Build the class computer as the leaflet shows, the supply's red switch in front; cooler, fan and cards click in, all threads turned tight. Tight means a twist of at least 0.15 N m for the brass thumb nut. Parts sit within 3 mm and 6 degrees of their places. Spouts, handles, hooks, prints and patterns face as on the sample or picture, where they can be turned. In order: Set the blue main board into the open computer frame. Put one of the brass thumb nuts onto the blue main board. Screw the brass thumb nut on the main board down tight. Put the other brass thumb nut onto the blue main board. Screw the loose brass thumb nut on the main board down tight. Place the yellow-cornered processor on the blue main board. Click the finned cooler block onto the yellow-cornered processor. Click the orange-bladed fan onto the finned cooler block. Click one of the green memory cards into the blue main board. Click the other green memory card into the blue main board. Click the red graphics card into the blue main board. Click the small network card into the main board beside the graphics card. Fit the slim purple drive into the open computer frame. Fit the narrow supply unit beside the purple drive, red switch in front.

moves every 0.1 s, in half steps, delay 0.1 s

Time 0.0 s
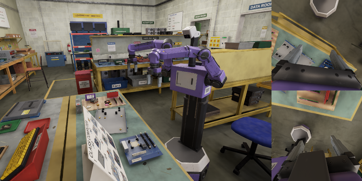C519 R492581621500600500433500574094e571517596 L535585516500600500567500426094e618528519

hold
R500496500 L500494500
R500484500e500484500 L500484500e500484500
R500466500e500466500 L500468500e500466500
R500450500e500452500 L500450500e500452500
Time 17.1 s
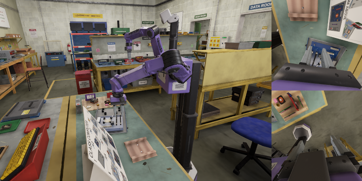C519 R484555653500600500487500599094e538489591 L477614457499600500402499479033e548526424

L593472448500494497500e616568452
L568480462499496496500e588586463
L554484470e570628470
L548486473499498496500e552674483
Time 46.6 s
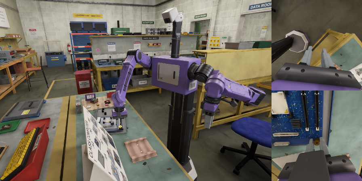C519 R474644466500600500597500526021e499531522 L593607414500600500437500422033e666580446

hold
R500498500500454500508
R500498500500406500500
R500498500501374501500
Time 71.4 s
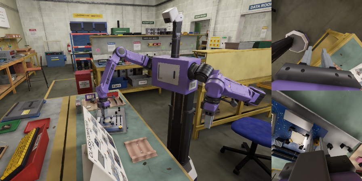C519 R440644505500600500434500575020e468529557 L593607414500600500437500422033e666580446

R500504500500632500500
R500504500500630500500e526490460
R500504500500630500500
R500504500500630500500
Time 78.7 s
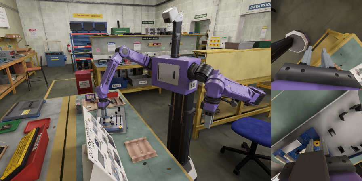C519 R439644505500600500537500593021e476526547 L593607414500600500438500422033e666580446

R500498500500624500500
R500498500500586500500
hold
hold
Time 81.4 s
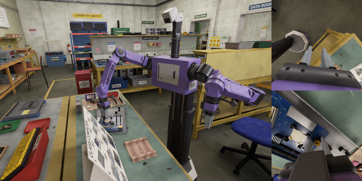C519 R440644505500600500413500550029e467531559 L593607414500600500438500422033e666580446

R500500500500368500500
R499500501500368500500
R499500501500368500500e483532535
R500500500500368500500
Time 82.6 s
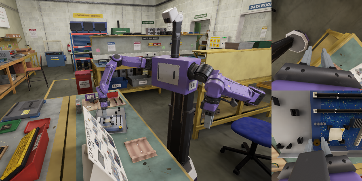C519 R439644505500600500540500408029e460546575 L593607414500600500438500422033e666580446

R500500500500368500500
R500500500500368500500e496526514
R500500500500376500500
R500500500500414500500
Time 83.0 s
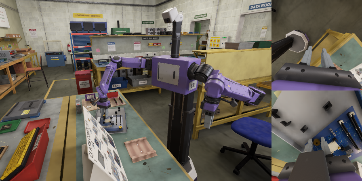C519 R440644505500600500595500468029e459550577 L593607414500600500437500422033e666580446

R500500500500458500500
R500500500
hold
hold
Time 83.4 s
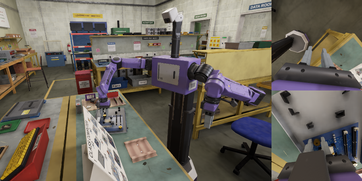C519 R439644505500600500600500495029e459552578 L593607414500600500438500422033e666580446

R500500500500546500490
R500500500500592500500e502488496
R500498500500624500500
R500498500500632500497
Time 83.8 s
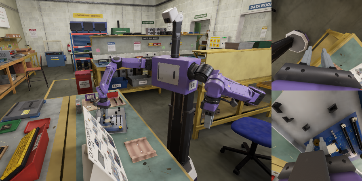C519 R439644505500600500592500461021e459551578 L593607414500600500437500422033e666580446

R500498500500632500500
R500498500500632500496e505474488
R500498500500632500508
R500498500500634500500e505478485
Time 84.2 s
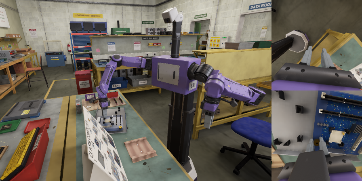C519 R439644505500600500534500406020e460547575 L593607414500600500438500422033e666580446

R500498500500634500500
R500498500500632500500
R500498500500632500500e510470478
R500498500500632500500
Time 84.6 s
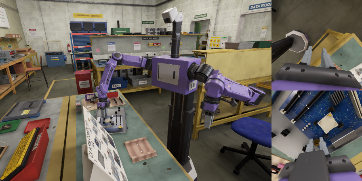C519 R439644505500600500453500412020e461542572 L593607414500600500438500422033e666580446

R500498500500632500500e511472474
R500498500500632500500
R501498499500632500500e516470470
R501498499500632500500
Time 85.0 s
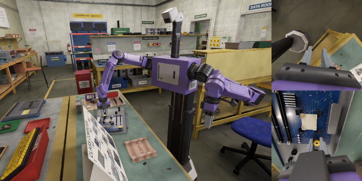C519 R439644505500600499403500476020e463537567 L593607414500600500437500422033e666580446

R501498499501632499500
R500498500501632499500e520474463
R500498500501632499500
R500498500500634500500
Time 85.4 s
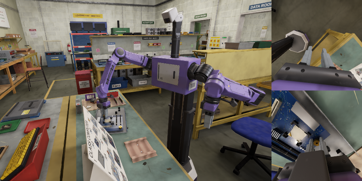C519 R439644505500600500417500556020e466532560 L593607414500600500437500422033e666580446

R500498500501634501500e528478459
R500498500501632501500
R500498500500632500500
R501498499500632500500
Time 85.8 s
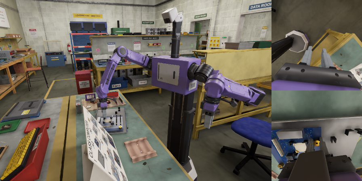C519 R439644505500600500486500599020e471528553 L593607414500600500438500422033e666580446

R500498500500632500500
R500498500501632501500e530490459
R500498500500632500500
R500498500500624500500
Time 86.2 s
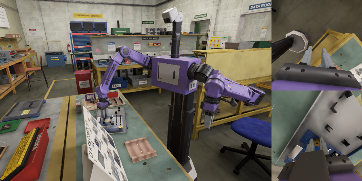C519 R439644505500600500564500577020e477525546 L593607414500600500437500422033e666580446

R500498500500584500500
R500498500500542500500
hold
hold
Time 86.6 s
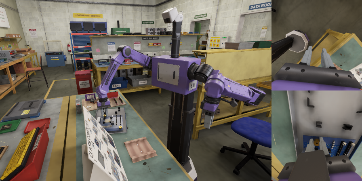C519 R439644505500600500592500538020e480525541 L593607414500600500437500422033e666580446

hold
R500498500500452500510
R500498500500406500509
R500498500500374500500
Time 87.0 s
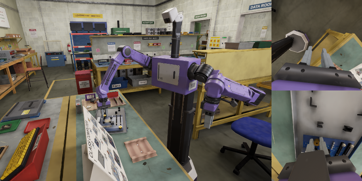C519 R439644505500600500585500552020e480525541 L593607414500600500438500422033e666580446

R500498500500368500500
R500498500500368500500e467510544
R501498499500368500500
R500500500500368500500
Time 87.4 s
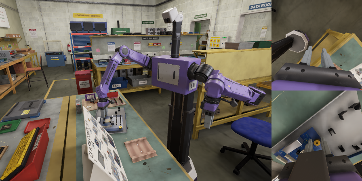C519 R439644505500600500520500598029e475526548 L593607414500600500438500422033e666580446

R501500501500368500500
R501502501500368500500e471522545
R500500500500368500500
R500500500500368500500
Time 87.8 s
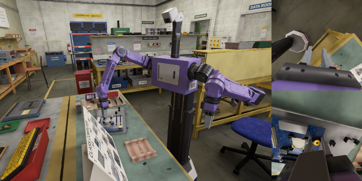C519 R440644505500600500440500580029e470529556 L593607414500600500438500422033e666580446

R500500500500370500500
R500500500500368500500e477530540
R500500500500368500500
R499500501500368500500
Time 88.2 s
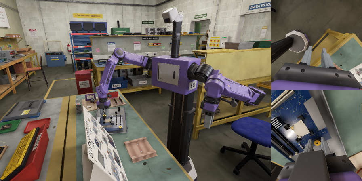C519 R440644505500600500401500510029e465533563 L593607414500600500437500422033e666580446

R499500501500368500500
R500500500500368500500e487528533
R500500500500368500500
R500500500499368501500
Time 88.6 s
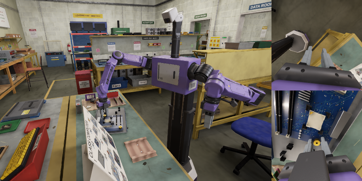C519 R440644505500600500426500433029e462539569 L593607414500600500437500422033e666580446

R500500500499368501500e490530525
R501500501500368500500
R500500500500368500500
R500500500500368500500e493528519
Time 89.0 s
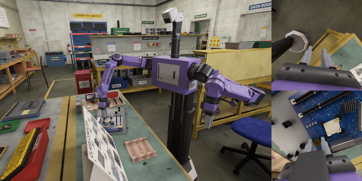C519 R440644505500600500500500400029e460544573 L593607414500600500438500422033e666580446

R500500500500368500500
R500500500500368500500
R500500500500368500500
R500500500500368500500e496528514
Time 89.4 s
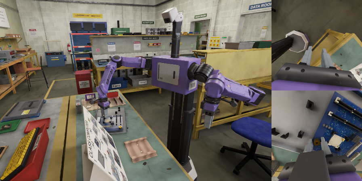C519 R439644505500600500574500432029e459549576 L593607414500600500437500422033e666580446

R500500500500376500500
R500500500500414500500
R500500500
R500500500500488500500
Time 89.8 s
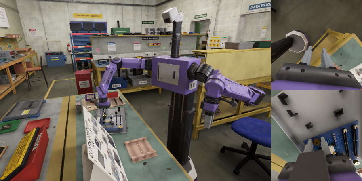C519 R439644505500600500600500493029e459553578 L593607414500600500438500422033e666580446

hold
hold
R500500500500546500490
R500500500500592500500
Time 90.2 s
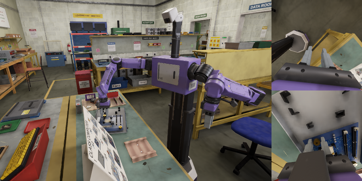C519 R440644505500600500600500494029e459553578 L593607414500600500438500422033e666580446

R500498500500624500500e502482490
R500498500500632500500
R500498500500634500500
R500498500500634500497
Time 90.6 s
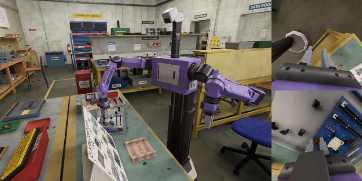C519 R439644505500600500569500428022e459550577 L593607414500600500437500422033e666580446

R500498500500632500500e505474485
R500498500500632500500
R500498500500632500500e505478485
R500498500500632500500
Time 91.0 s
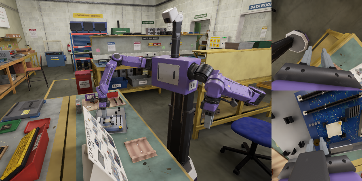C519 R439644505500600500493500400021e460545574 L593607414500600500437500422033e666580446

R500498500500632500500
R500498500500632500500e510472478
R500498500500634500500
R501498499500634500500
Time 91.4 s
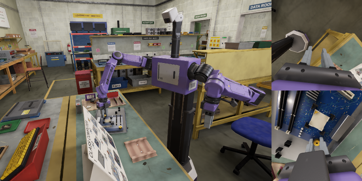C519 R439644505500600500421500438021e461540570 L593607414500600500437500422033e666580446

R501498499500632500500e516470470
R501498499500632500500
R500498500500632500500
R500498500500632500500e520472463
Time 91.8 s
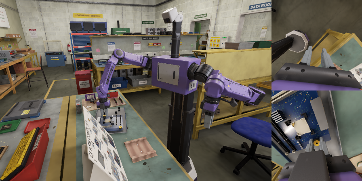C519 R439644505500600500402500517021e464535564 L593607414500600500437500422033e666580446

R500498500500632500500
R500498500501632499500
R500496500501632499500e525478459
R501496499500632500500
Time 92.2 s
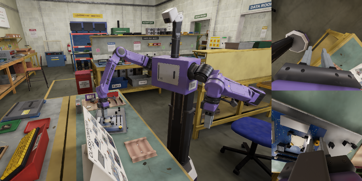C519 R439644505500600500447500585021e468530557 L593607414500600500438500422033e666580446

R501496499500632500500
R500496500500632500500
R500496500500632500500e529488460
R500496500501632501500
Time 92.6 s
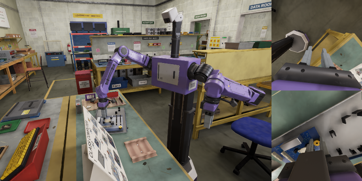C519 R439644505500600500527500596021e474526550 L593607414500600500437500422033e666580446

R500496500501632501500
R500496500500624500500
R500496500500586500500
hold
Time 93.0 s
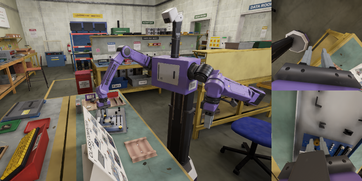C519 R439644505500600499588500548021e479525542 L593607414500600500438500422033e666580446

hold
hold
hold
hold
R500496500500454500508e486500518
